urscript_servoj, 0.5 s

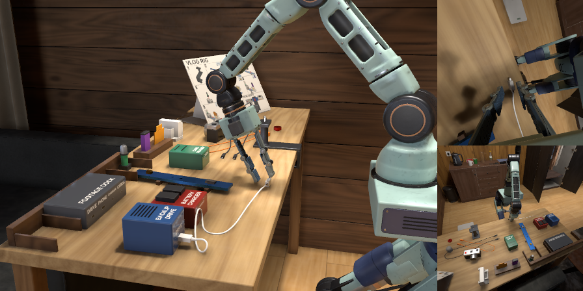R joints 18 36 1 102 -5 68 -96, 385 -133 40, -43 6 -90, -89 13 44, 35. Torso joints 241. Base. Camera 201 1081 506, 24 -92 -30, -97 -25 -1
servoj([0.3132, 0.6249, 0.0104, 1.7776, -0.0832, 1.1898, -1.6821])
rq_move(191)
set_torso([0.241])
set_base([0.000, 0.000, 0.0000])

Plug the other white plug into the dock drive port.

servoj([0.2876, 0.6398, -0.0154, 1.7870, -0.0677, 1.1635, -1.6917])
rq_move(220)
